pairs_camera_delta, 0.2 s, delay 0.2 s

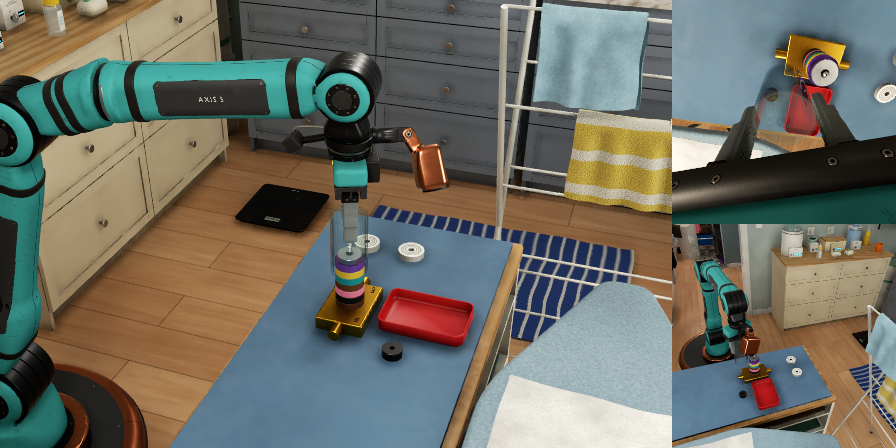R 20 -3 1316, 1 85 53, -4 -53 85, 58. Camera 937, -1 -85 -53

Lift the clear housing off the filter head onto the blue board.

position x=-1 y=+106 z=+1 rotation rx=-0.3 ry=+0.0 rz=-0.1 grip=-10
